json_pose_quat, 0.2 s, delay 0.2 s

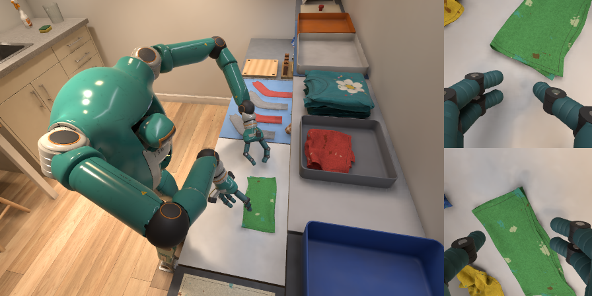R 428 -83 84, 43 -8 -90, -82 39 -43, 68, tips 0 -44 145, 12 42 146, -12 42 146. L 470 170 53, 32 -60 -73, -88 -47 0, 31, tips 0 25 146, 12 -23 146, -12 -23 147. Base. Camera 526 -557 877, -20 67 -71, 97 22 -7
{"right": {"position": [0.428, -0.083, 0.084], "rotation": [0.163, -0.531, 0.817, -0.154], "gripper": 0.068, "thumb": [0.000, -0.044, 0.145], "index": [0.012, 0.042, 0.146], "middle": [-0.012, 0.042, 0.146]}, "left": {"position": [0.470, 0.170, 0.053], "rotation": [0.189, 0.799, -0.476, 0.316], "gripper": 0.031, "thumb": [0.000, 0.025, 0.146], "index": [0.012, -0.023, 0.146], "middle": [-0.012, -0.023, 0.147]}, "base": [0.000, 0.000, 0.000]}

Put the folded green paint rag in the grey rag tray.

{"right": {"position": [0.437, -0.072, 0.089], "rotation": [0.156, -0.460, 0.870, -0.087], "gripper": 0.069, "middle": [-0.012, 0.043, 0.146]}, "left": {"index": [0.012, -0.024, 0.146], "middle": [-0.012, -0.024, 0.147]}}
